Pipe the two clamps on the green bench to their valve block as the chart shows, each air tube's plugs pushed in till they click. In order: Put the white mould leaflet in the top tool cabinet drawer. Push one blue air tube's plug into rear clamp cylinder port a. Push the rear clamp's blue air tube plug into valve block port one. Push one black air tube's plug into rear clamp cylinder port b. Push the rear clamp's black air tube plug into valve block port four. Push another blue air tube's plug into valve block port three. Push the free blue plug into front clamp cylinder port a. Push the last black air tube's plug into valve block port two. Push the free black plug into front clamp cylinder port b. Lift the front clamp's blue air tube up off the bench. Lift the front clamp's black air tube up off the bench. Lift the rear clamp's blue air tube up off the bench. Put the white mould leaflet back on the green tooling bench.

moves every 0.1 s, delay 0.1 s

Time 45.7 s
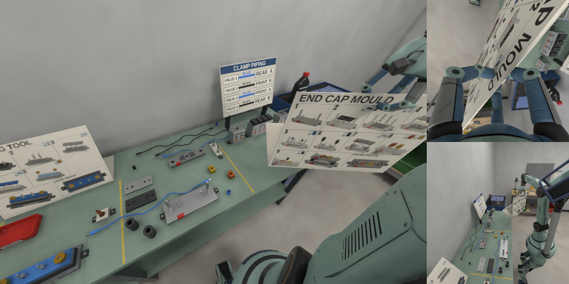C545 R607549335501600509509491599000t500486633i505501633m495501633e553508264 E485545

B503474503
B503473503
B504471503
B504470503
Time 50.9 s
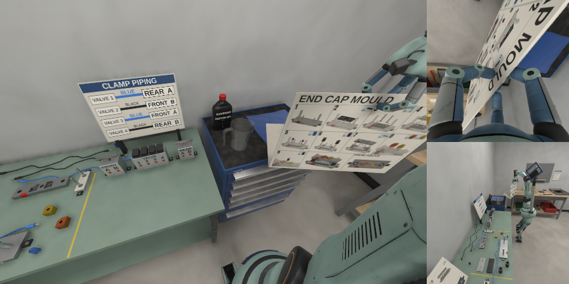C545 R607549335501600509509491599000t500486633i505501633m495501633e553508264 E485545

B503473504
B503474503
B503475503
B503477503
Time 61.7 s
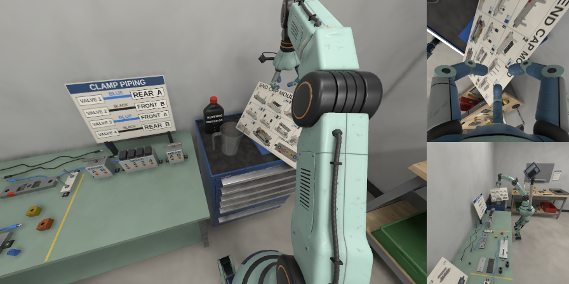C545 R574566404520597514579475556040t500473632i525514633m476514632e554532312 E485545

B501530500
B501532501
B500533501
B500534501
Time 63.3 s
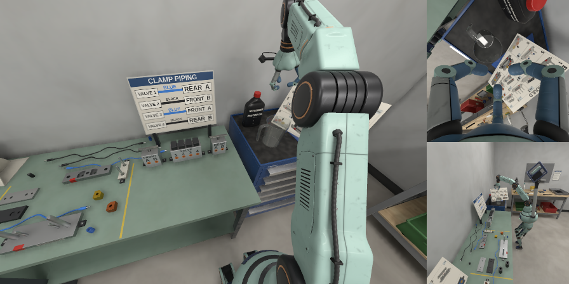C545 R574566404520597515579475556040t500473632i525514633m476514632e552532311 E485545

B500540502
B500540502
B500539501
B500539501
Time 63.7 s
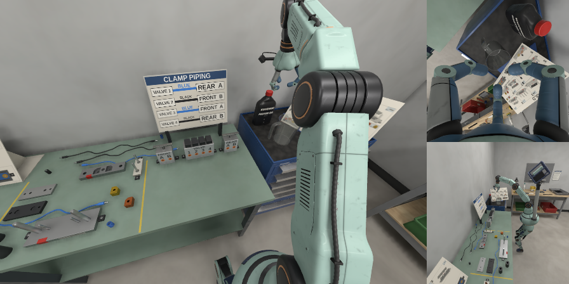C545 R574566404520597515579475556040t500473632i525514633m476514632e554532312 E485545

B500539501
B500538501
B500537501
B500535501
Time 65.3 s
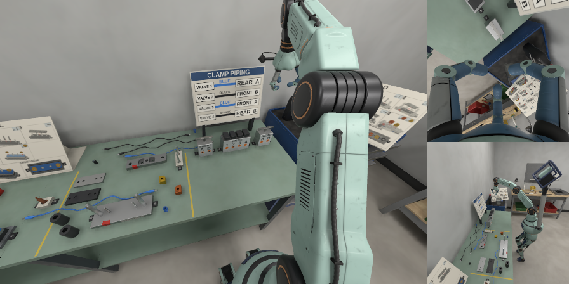C545 R574566404520597514579475556040t500473632i525514633m476514632e553532312 E485545

B500513500
B500511500
B500509500
B500507500
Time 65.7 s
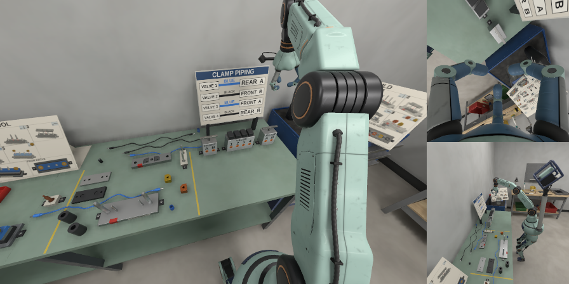C545 R574566404520597514579475556040t500473632i525514633m476514632e554532312 E485545

B500505500
hold
B500502500
B501504500
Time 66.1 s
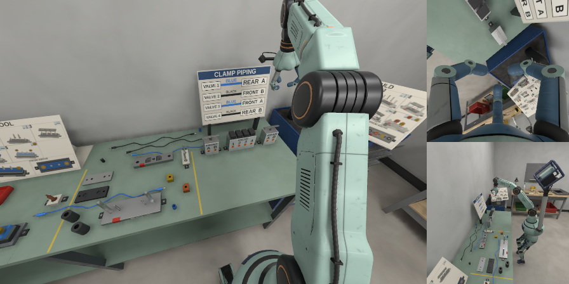C545 R574566404520597515579475556040t500473632i525514633m476514632e554532312 E485545

B503508500
B504513500
B505518500
B507522500
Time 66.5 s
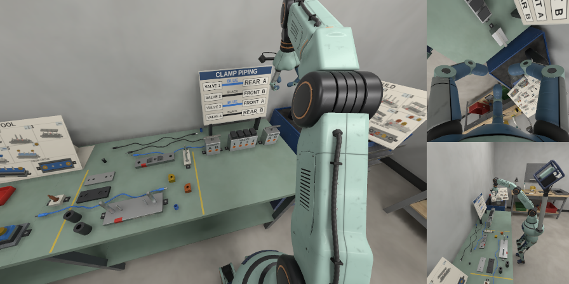C545 R574566404520597514579475556040t500473632i525514633m476514632e552532312 E485545

B508525500
B508528501
B509531501
B510534500
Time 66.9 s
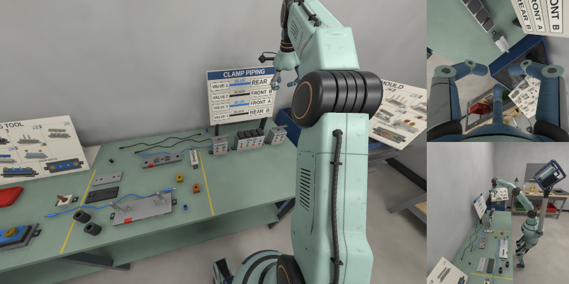C545 R574566404520597514579475556040t500473632i525514633m476514632e554532312 E485545

B511535500
B511536500
B511538500
B511538500
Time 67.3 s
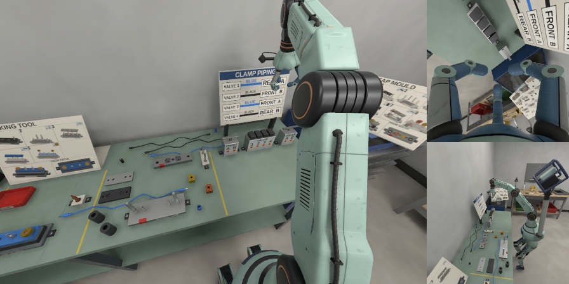C545 R574566404520597514579475556040t500473632i525514633m476514632e551532312 E485545

B512538500
B511537500
B510535500
B510533500
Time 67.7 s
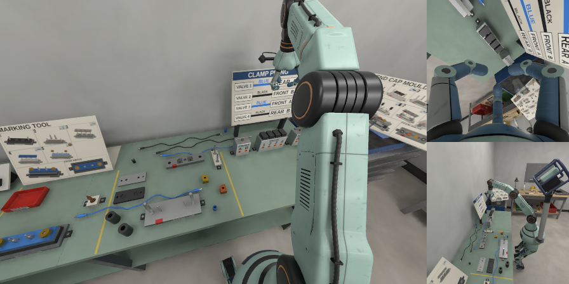C545 R574566404520597514579475556040t500473632i525514633m476514632e552532312 E485545

B510531500
B509529500
B507525500
B506521500
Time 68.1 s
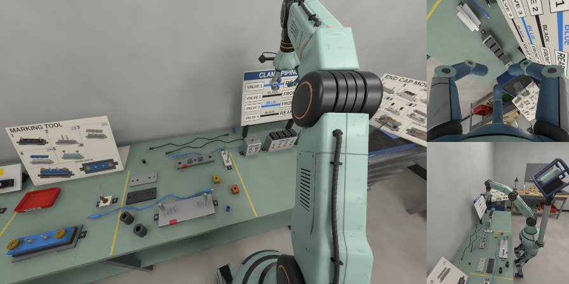C545 R574566404521597514579475556040t500473632i525514633m476514632e553532312 E485545

B505517500
B504513500
B503509500
B502505500
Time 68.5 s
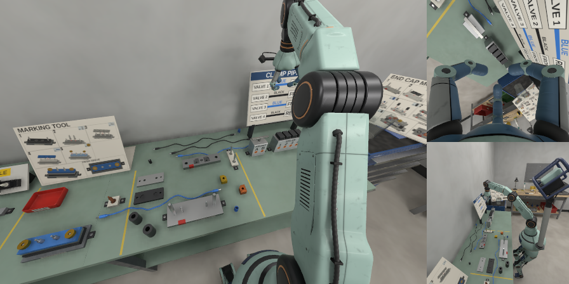C545 R574566404521597514579475556040t500473632i525514633m476514632e554532312 E485545

hold
hold
hold
hold
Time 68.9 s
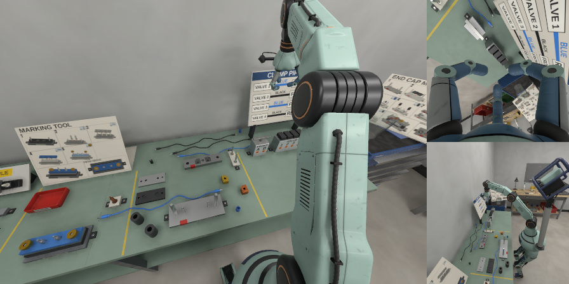C545 R574566404520597514579475556040t500473632i525514633m476514632e554532312 E485545

R497502498
R487513489501501503500
R476526477502501505500t500499500
R470531469502501506500
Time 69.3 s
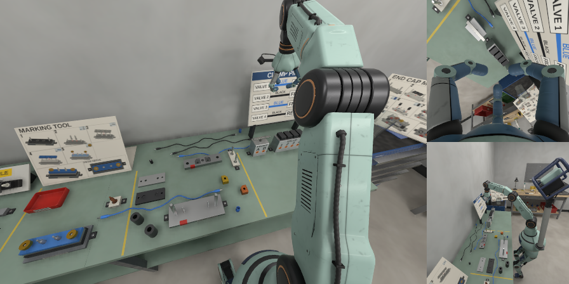C545 R570570400518597515580477555040t500473632i525514633m476514632e552524303 E485545

R468533467502502507500
R468534469502502507500
R469534470501501507500t500499500m499501500
R469535469501501507500
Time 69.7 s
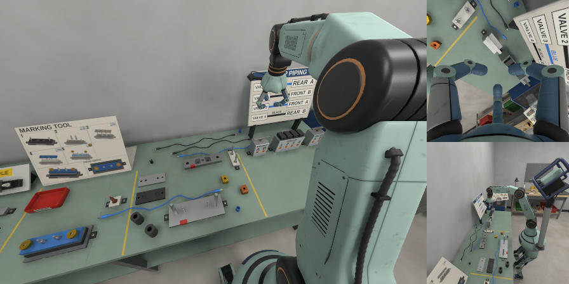C545 R558583389511598518583481552041t500472632i525514633m476514632e549516290 E485545

R469534469501502507500
R468534469502502507500
R469534470502502507500t500499500i501501500
R469534469501501507500
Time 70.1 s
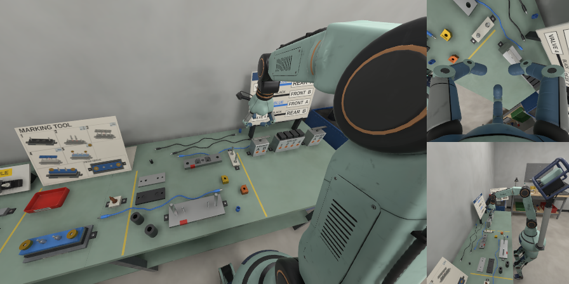C545 R542599373501598521586489549042t500471632i525514633m475515632e546511276 E485545

R468534469501501508500
R468534469502502507500
R468535469502502507500m499500500
R469534470501501507500
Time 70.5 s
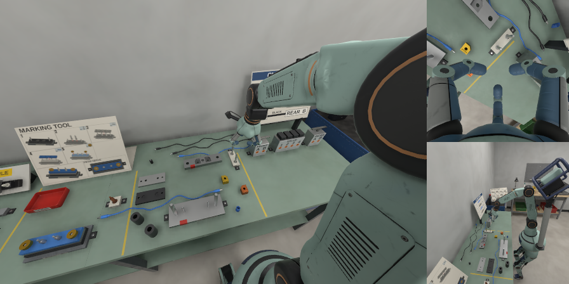C545 R530613361493597523588495547043t500470632i526515633m475515632e545509271 E485545

R470534470501501507500
R471536471501501507500
R473539473501501507500
R478540477501501505500
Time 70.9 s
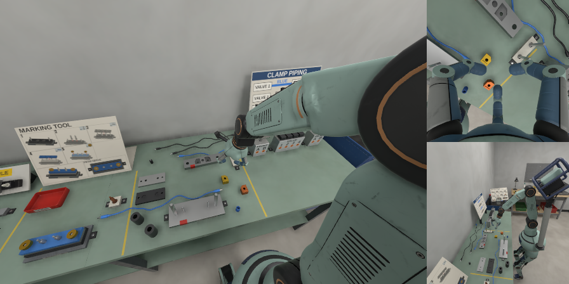C545 R517628348485595526589502545044t500470632i526515633m474515633e544509270 E485545

R483539480501500504500
R488533485500500504500
R493524490
R495515494
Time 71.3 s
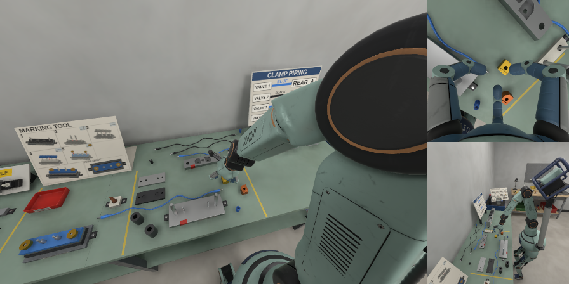C545 R509644339479594527590508544044t500470632i526515633m474515633e540512278 E485545

R497513495500500501500
R497514495500500502500
R497515495
R496515495
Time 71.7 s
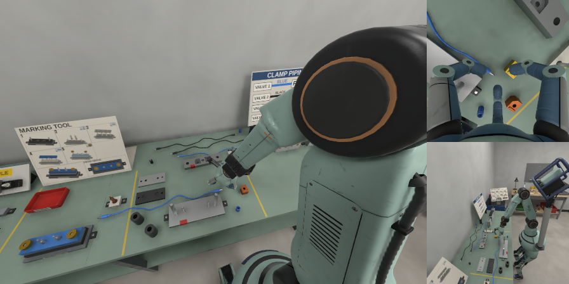C545 R507652337477594526590509544044t500470632i526515633m474515633e536515285 E485545

R497513495
R499508497
R500504500
hold
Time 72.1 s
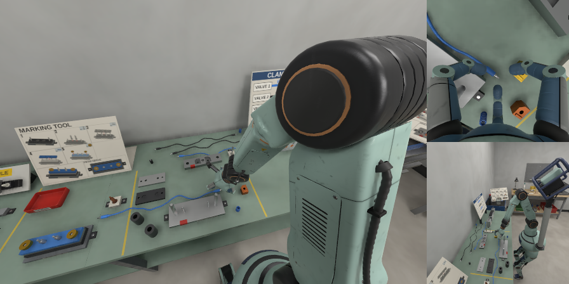C545 R507656335477593527589509544044t500470632i526515633m474515633e535517288 E485545

hold
hold
R499506498499499502500
R498512496498499504500
